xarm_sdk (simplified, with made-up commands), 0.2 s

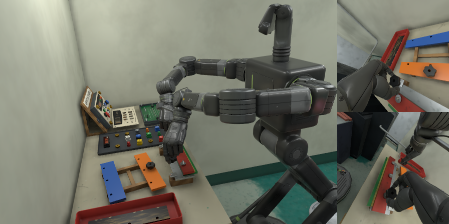R 433 -121 108, 1 0 -100, 20 98 0, 16, tips 15 26 124, 15 69 125, 7 45 63, -10 42 56, -22 42 51. L 483 70 112, 0 0 -100, -65 -76 0, 18, tips 15 -25 124, 16 -70 126, 6 -45 63, -10 -43 56, -22 -42 51. Base. Camera 653 870 637, -19 -90 -38, -97 23 -7
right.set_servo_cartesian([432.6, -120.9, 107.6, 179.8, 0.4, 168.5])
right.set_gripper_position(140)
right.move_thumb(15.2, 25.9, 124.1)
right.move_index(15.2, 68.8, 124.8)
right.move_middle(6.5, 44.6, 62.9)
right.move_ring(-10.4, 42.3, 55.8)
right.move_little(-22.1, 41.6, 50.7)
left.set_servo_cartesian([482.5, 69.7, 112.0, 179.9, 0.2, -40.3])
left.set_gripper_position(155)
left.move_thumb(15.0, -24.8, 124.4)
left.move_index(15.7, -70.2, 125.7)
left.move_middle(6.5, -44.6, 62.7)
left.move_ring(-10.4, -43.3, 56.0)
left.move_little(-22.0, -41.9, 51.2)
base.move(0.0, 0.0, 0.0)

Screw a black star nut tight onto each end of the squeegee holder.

right.set_servo_cartesian([432.4, -120.9, 106.7, 180.0, -0.2, 168.5])
right.set_gripper_position(6)
right.move_thumb(16.2, 42.4, 119.9)
right.move_index(17.2, 54.3, 120.5)
right.move_middle(6.5, 44.6, 62.8)
right.move_ring(-10.6, 42.5, 55.6)
right.move_little(-21.8, 41.5, 50.6)
left.set_servo_cartesian([464.7, 66.5, 111.9, 179.8, 0.3, -50.8])
left.set_gripper_position(20)
left.move_thumb(15.3, -35.6, 122.2)
left.move_index(16.9, -59.2, 123.5)
left.move_middle(6.5, -44.6, 62.6)
left.move_ring(-10.8, -43.6, 55.5)
left.move_little(-21.7, -42.0, 51.3)
base.move(0.1, 0.0, 0.0)
